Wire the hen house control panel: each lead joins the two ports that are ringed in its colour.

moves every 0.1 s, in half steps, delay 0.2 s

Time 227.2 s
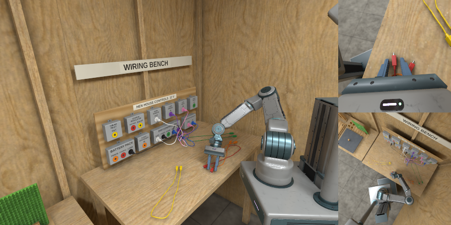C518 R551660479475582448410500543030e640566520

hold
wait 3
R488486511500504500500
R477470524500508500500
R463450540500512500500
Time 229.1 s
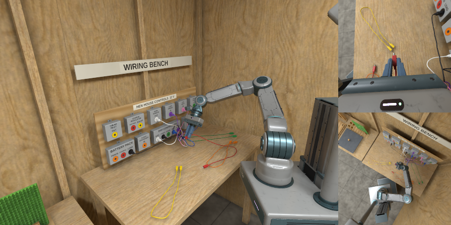C518 R515618510456582464437501578011e623546514

R408486488500560500500
R416498478500560500500
R419504473502560500500
R420508471502558501500
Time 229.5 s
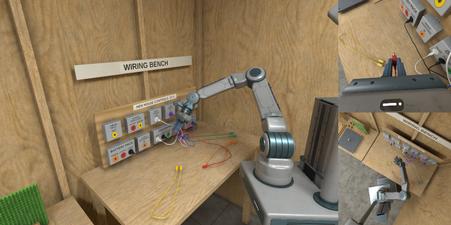C518 R495613510445582484473501596011e606531502

R422506470502558501500e386444393
R427504473500556500500e393462397
R430504476500552500500e399478402
R428508475500550500500e401494412
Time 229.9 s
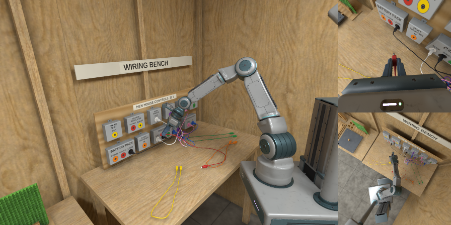C518 R479614504443582507513500599011e584520482

R423514472502552500500e400510424
R416524470502550500500e395526434
R410538469502544500500e391544443
R407552468500536500500e392558455
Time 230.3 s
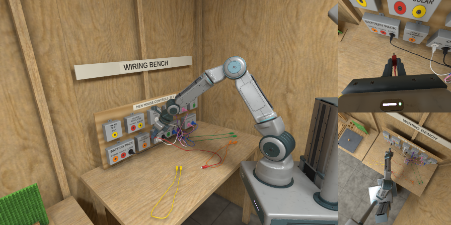C518 R464616499450582526547500588011e565521467

R410562469500528500500e399570466
R416570476502520500500e408578478
R423574491502514500500e417582488
R431574505500508500500e430582499
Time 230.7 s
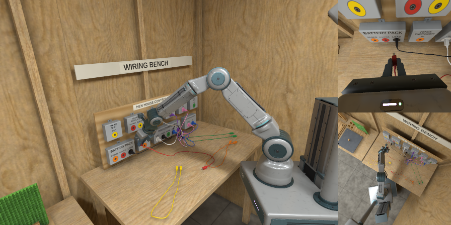C518 R448624493456582536565501576011e549530461

R443570521500504500500e442580508
R455562528500502500500e456572515
R470548526e471556516
R480532519e483538513
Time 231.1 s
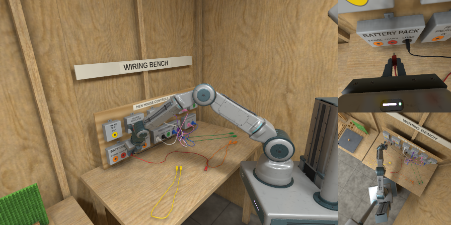C518 R433640494460582540570500571011e532550461

R492516510e491518506
Re499504502
hold
hold
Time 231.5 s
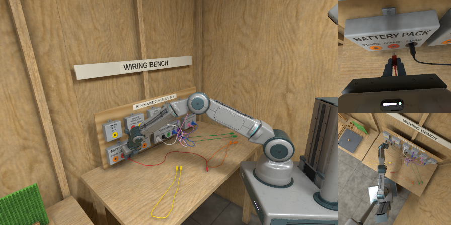C518 R429646497460582540570500571011e530555462

hold
hold
hold
hold
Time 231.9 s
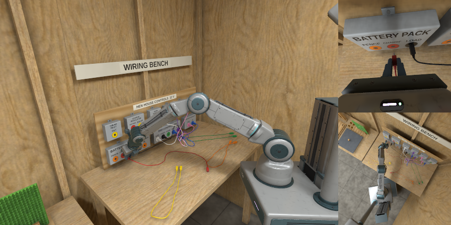C518 R429646497460582540570500571011e530555462

R497500503
R493500506
R492498508
R492498508
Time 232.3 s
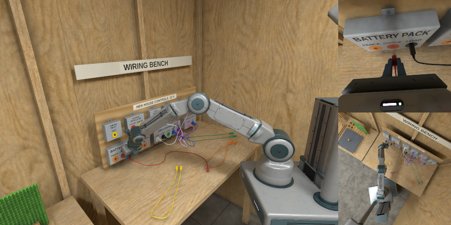C518 R429646497460582540570500571011e530555462

R492498508
R490500509
R490502509
R492500508500500502500
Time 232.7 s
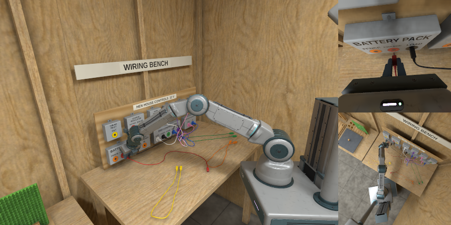C518 R427645499460582540570500571011e529557464

R492500508
R492498508
R490500511
R488500511
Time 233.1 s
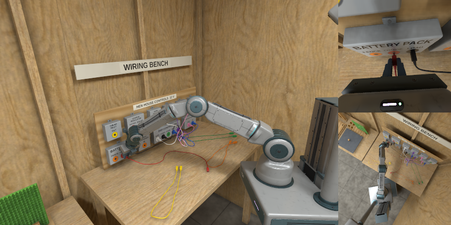C518 R425646500459582540570500571011e528560465

R487500514
R484500517
R482500517
R480500519
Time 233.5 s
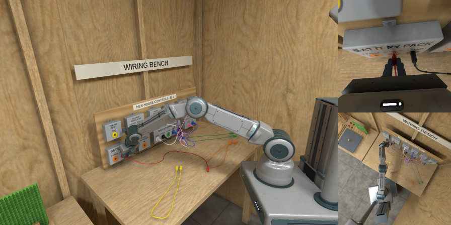C518 R425645501460583540571500571011e528562465

R481500521
R499502502500500502500
hold
hold
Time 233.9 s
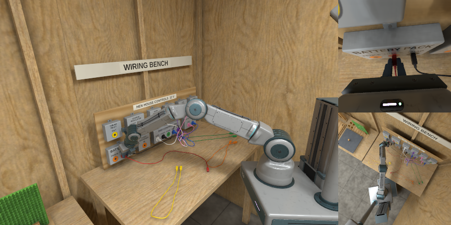C518 R424645502461583539570500571011e527563466

hold
hold
R497502503
R499500502502500501500
R500500500
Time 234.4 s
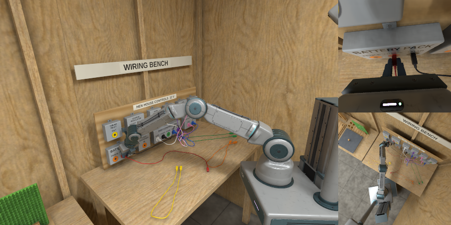C518 R424645502460583540571500571011e528562466

R501500498
hold
hold
R503500497500500500519
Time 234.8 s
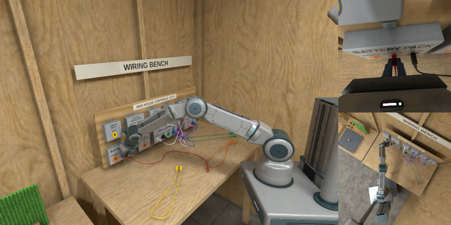C518 R424646502459582540570500571011e528561465

hold
hold
hold
R502494500
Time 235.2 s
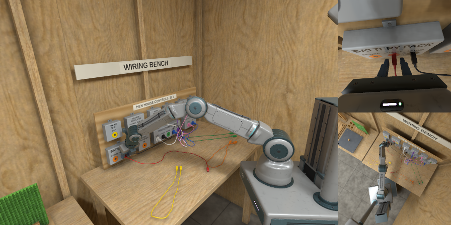C518 R424646501459582540570500571030e528561465

R507476494
R517458485
R531442469
R552442460500492500500
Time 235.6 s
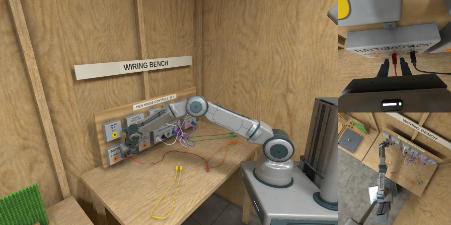C518 R425643500459582540570500571030e528559464

R575454461500476500500
R593474475500460500500
R601490485500450498500
R602500487500444498500
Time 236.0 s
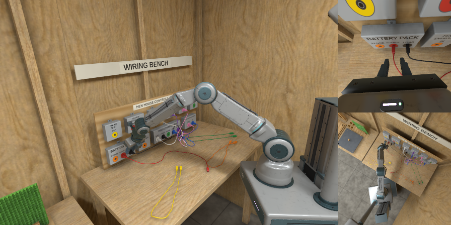C518 R439632493453582534559500581030e541538462

R602504489500442498500e596452571
R602504489500442498500e601470590
R602504489500442498500e608486601
R602504487500442500500e614502609
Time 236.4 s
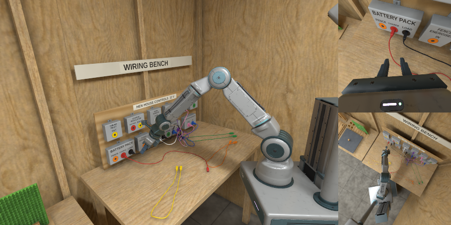C518 R460632490445582514525500597030e560528474

R602504487500440500500e620520616
R602502489500440500500
R600502489498440499500
R600500489498442500500
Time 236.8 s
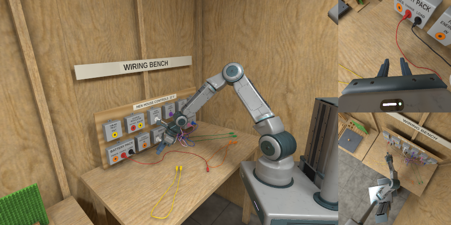C518 R480633487444582492485499599030e583530495

R600500489498442500500
R600500489500442500500
R600500489500440500500
R600500489498440500500
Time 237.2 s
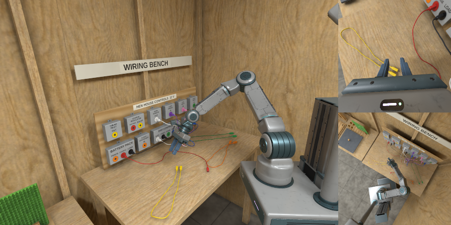C518 R498633485450582473452499588030e602542511

R600500489498442500500e584586537
R600500489498442499500e570576526
R602502489500440498500
R600508489500440498500
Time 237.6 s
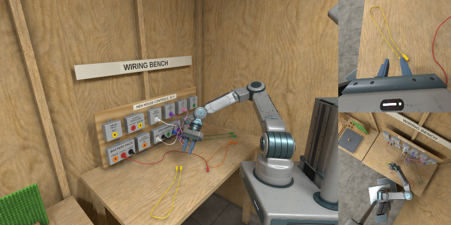C518 R521633482467582454418499558030e624561522

R600522489498442500500
R591540492498448500500
R567560495498462499500e521554511
R538568497500476498500e505548513
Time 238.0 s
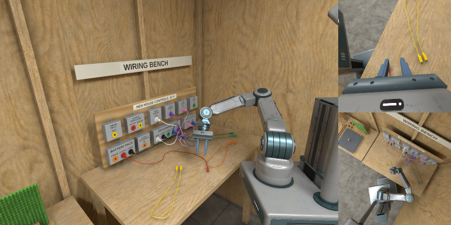C518 R540637480486582445403499522030e634571523

R518562498
R508542500
R502520500
hold
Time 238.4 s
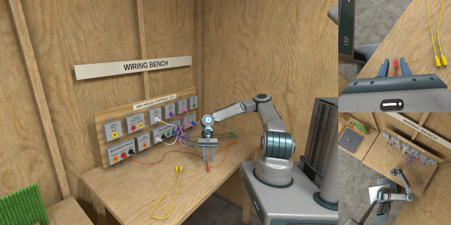C518 R546648480493582443401500512030e634578525

hold
hold
R500500502
R499504502
R499508502
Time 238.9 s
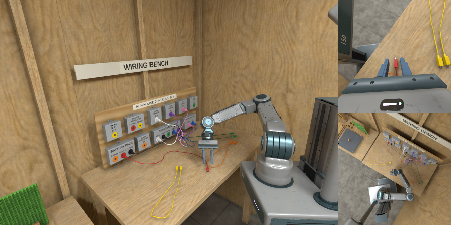C518 R546649480493582443401500512030e634579525

R499512502
R500512502
R500510502
R498508500
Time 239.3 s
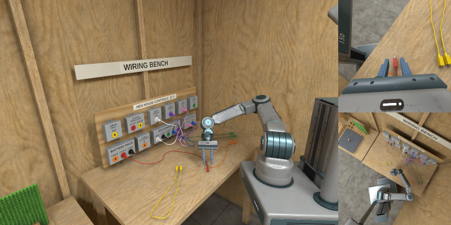C518 R545651480493582443401500512030e634580526

R499510502
R499510502
R500510502
R500510500
